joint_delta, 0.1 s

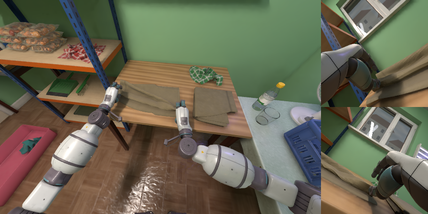R joints 43 43 -62 122 -61 -68 93, 639 -111 825, 83 -3 -55, 55 -3 83, 30, tips 21 33 153, 30 83 154, 6 83 154. L joints 29 34 -15 106 -43 -16 70, 783 285 833, 83 -3 -56, -55 13 -83, 30, tips 21 -33 153, 30 -83 155, 6 -83 155. Torso joints 438. Base. Head 0 52. Camera 211 0 1386, 62 0 -78, 0 -100 0

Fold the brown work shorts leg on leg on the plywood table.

R484507498525491487490501t500500500i500500500m501501500 L474510509531505490497501t500501501i500500500m500500500 B500500500
